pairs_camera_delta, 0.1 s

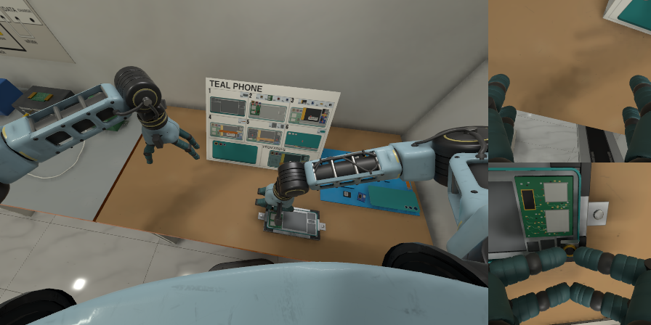R 95 138 665, -9 44 89, -98 -20 -1, 5, tips 19 -10 109, 19 11 110, -19 6 108, -19 -6 108. L -206 -28 573, 0 51 86, 99 -10 6, 112, tips 19 66 131, 19 -66 131, -19 -66 131, -19 66 131. Base. Camera 665, 0 -51 -86

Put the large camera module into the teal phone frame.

R: position x=+0 y=+3 z=+5 rotation rx=-0.1 ry=+0.0 rz=+0.8 grip=-5 thumb thumb_x=+0 thumb_y=+3 thumb_z=-2 index index_x=+0 index_y=-4 index_z=-2 middle middle_x=+0 middle_y=-1 middle_z=-1 ring ring_x=+0 ring_y=+1 ring_z=-1 | L: position x=+0 y=+0 z=+0 | base forward=+0 left=+0 turn_left=+0.0
